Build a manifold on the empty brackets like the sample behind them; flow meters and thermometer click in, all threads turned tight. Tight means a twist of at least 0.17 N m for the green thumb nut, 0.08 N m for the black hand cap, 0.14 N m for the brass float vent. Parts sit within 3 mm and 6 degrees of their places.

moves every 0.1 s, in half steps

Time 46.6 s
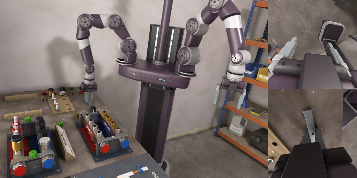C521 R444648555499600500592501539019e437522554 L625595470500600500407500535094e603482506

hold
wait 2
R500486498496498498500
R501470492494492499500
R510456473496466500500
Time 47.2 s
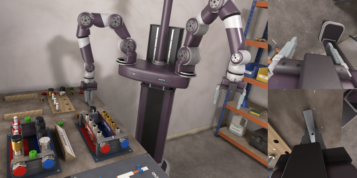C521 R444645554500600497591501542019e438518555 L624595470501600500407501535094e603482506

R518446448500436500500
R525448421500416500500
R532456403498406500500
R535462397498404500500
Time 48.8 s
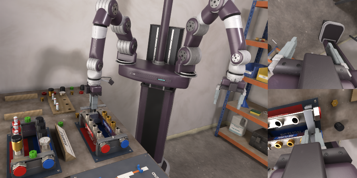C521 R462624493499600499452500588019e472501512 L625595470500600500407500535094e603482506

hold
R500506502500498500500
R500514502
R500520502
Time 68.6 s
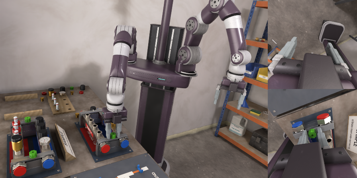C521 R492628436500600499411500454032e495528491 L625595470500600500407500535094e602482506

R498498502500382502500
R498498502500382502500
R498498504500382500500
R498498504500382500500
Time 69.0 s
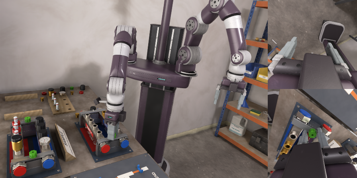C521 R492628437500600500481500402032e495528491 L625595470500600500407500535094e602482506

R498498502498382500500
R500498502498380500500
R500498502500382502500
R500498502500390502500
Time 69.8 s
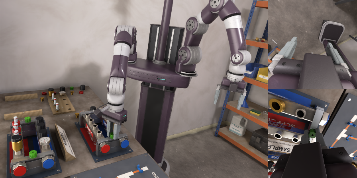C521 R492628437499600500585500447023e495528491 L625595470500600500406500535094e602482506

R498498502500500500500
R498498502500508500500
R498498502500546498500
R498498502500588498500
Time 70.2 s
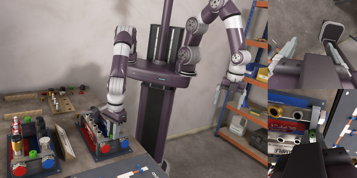C521 R492628437500600500569500428023e495528491 L625595470500600500406500535094e602482506

R498498502500608498500
R498498502500612498500
R498498502500610500500
R498498502500610500500
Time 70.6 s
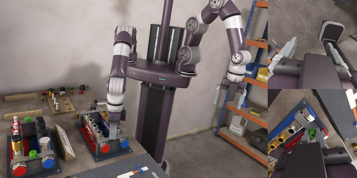C521 R492628437499600500492500400022e495528491 L625595470500600500406500535094e602482506

R498498502500610500500
R498498502500610498500
R498498502500610498500
R498498502500610500500
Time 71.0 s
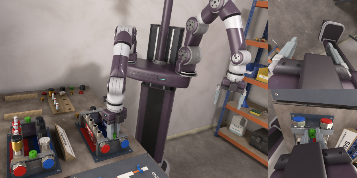C521 R492628437500600500420500439023e495528491 L625595470500600500406500535094e602482506

R498498502500612500500
R498498502500612498500
R498498502498612498500
R498498502498610500500
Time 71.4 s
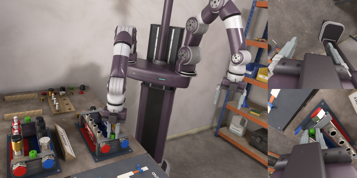C521 R492628437499600500402500520023e495528491 L625595470500600500406500535094e602482506

R498498502500610498500
R498498502500610498500
R498498502500610498500
R498498502500612500500
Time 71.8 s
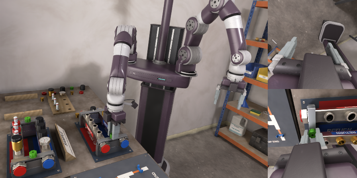C521 R492628437500600500450500586023e495528491 L625595470500600500406500535094e602482506

R498498502500612500500
R498498502498610498500
R498498502498612498500
R496498502500612500500
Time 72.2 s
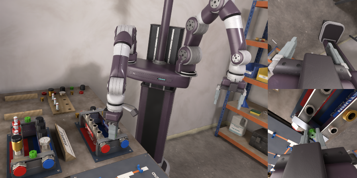C521 R492628437500600500531500595023e495528491 L625595470500600500407500535094e602482506

R496498502500610500500
R498498502500612498500
R498498502500610498500
R498498502500602500500
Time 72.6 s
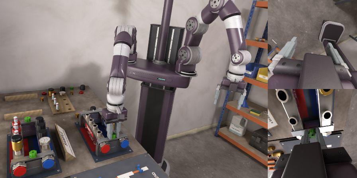C521 R492628437500600500591500541023e495528491 L625595470500600500407500535094e602482506

R498498502500564500500
R498498502500522500500
hold
hold
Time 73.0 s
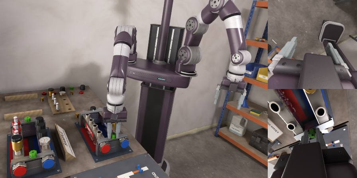C521 R492628437500600500597501523022e495528491 L625595470500600500407500535094e602482506

R498498502500500500510
hold
hold
hold
R498498504500492500500
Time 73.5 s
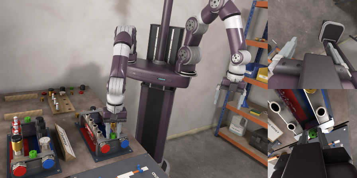C521 R492628437499600500597501522032e495528491 L625595470500600500407500535094e602482506

R498498502500450500500
R498498502500406500500
R500498502500386500500
R500498502498382500500
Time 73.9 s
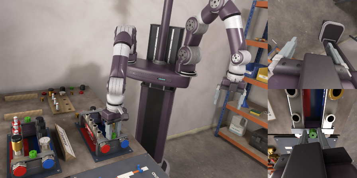C521 R492628437499600500568500573032e495529491 L625595470500600500407500535094e602482506

R498498502500380500500
R498498504500384500500
R498498504500384500500
R498498502500382500500
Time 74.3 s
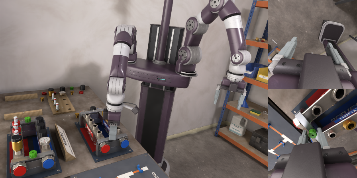C521 R492628437500600500485500599032e495528492 L625595470500600500407500535094e602482506

R500498502500382500500
R500498502500380502500
R498498502500382502500e502494496 Le500502500
R498498502500384500500
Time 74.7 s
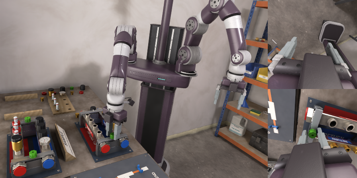C521 R492628437499600500413499550032e495528491 L625595470500600500407500535094e602482506

R498498502500382500500
R498498502500382500500
R500496502500380500500
R500498504500382500500
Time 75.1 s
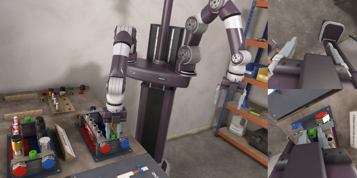C521 R492628437500600500407500463032e495528491 L625595470500600500407500535094e602482507

R498498502498384500500
R498498502498380502500
R498498504500382502500
R500498502500382500500
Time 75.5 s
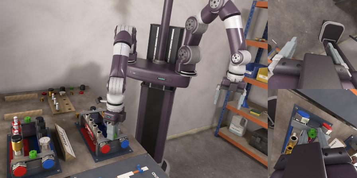C521 R492628437500600500471500404032e495528491 L625595470500600500407500535094e602482507

R498498502500382500500
R498498504500382502500
R498498502498384500500
R500498502500388500500
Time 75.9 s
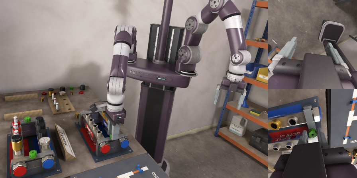C521 R492628437500600500557500418032e495528491 L625595470500600500407500535094e602482507

R498498502500420500500
R498498502500456500486
R498498502498482500500
R500498502498496500500
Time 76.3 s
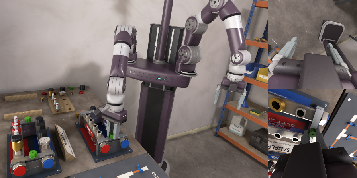C521 R492628436500600500585500447022e495528491 L625595470500600500406500535094e602482507

R498498504500500500500
R498498504500508500500
R498498504500548500500
R498498504500590500500
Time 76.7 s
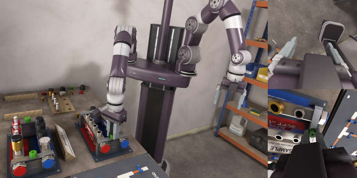C521 R492628436500600499576500435022e495528491 L625595470500600500407500535094e602482507

R498498504500608498500
R498498504500610498500
R498498504500610498500
R498498502500612498500
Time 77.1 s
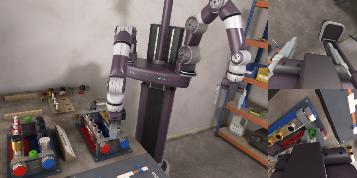C521 R492628437499600500504500400022e495528491 L625595470500600500407500535094e602482507

R498498502500612498500
R498498502500610498500
R498498502500612498500
R498498500500612498500
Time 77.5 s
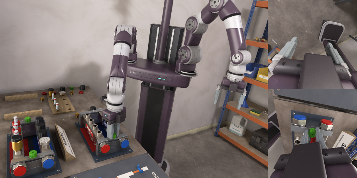C521 R492628437499600500427499431022e495528491 L625595470500600500406500535094e602482507

R498498500500612498500
R498498500500612498500
R498498500500612498500
R498498500498612498500
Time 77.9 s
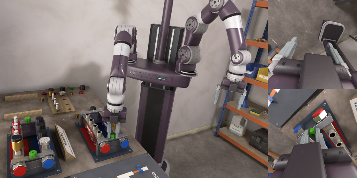C521 R492628437500600500400499509022e495528491 L625595470500600500406500535094e602482506

R496498500498610500500
R496498500500610498500
R496498500498612498500
R496498500498612500500
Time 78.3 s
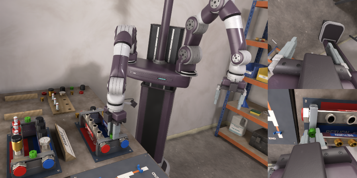C521 R493628437500600500441500581023e495528491 L625595470500600500406500535094e602482507

R494498501498610500500
R494498501498610500500
R494498501498610500500
R494498503498614500500
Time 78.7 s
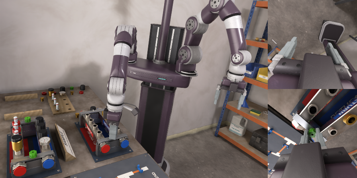C521 R493628437500600500521500598022e495528491 L625595470500600500406500535094e602482507

R494498503500612500500
R494498503500610500500
R494498503500612500500
R494498505500604500500
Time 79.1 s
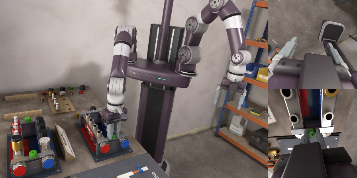C521 R493628436500600500587500549022e495528491 L625595470500600500407500535094e602482507

R496498504500564500500
R496498504500522500500
R496498504500504500500
hold
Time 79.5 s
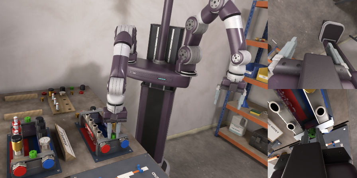C521 R492628436500600500598500522022e495528491 L625595470500600500407500535094e602482507

hold
R496498504500498500510
hold
hold
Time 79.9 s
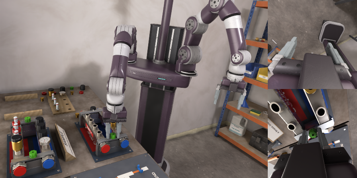C521 R492628437500600500598500522032e495528491 L625595470500600500407500535094e602482507

hold
R500498502500492500500
R500498502500454500500
R498498502500412500500
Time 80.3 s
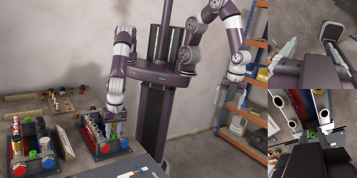C521 R492628437499600500589500545032e495528491 L625595470500600500407500535094e602482506

R498498502498392500500
R498498502498392500500
R498498502500390500500
R500498502500390500500
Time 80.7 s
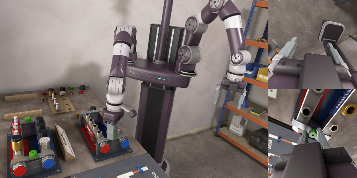C521 R492628437500600499527501596032e495528491 L625595470500600500407500535094e602482507

R500500504500390500500
R498498504500390502500
R498498502500390502500
R498498502500390500500
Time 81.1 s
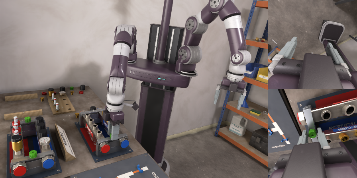C521 R492628437499600499447500584032e495528491 L625595470500600500407500535094e602482507

R498500504500390500500
R498498504500390500500
R500498502500390502500
R500498502500390502500
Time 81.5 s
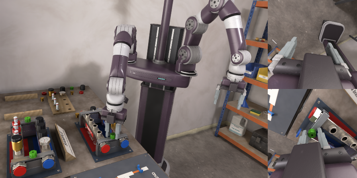C521 R492628437499600499401499516032e495528491 L625595470500600500407500535094e602482507

R498498502500390500500
R498498502500392500500
R498498502500390500500
R498498504500388500500
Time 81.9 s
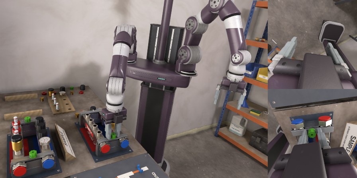C521 R492628437500600500422500437032e495528491 L625595470500600500407500535094e602482507

R498498502500392502500
R500498502498392502500
R500498502498390500500
R498498502500396500500
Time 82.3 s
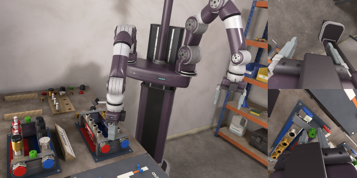C521 R492628437500600499493499400032e495528492 L625595470500600500407500535094e602482507

R498498502500424500500
R498498502500458500486
R498498502500482500500
hold
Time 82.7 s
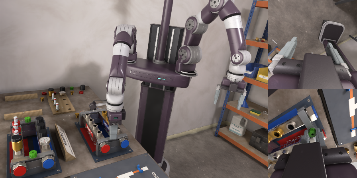C521 R492628437500600500522500403023e495528491 L625595470500600500407500535094e602482507

hold
R498498504500508500500
R500498504500548500500
R500498504500592500500
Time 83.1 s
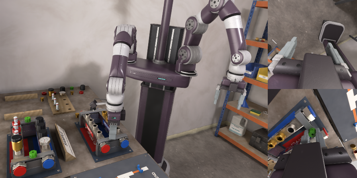C521 R492628437500600500497500400023e495528492 L625595470500600500407500535094e602482507

R500498504500610500500
R500498502500614500500
R498498502500614500500
R498498500500614498500
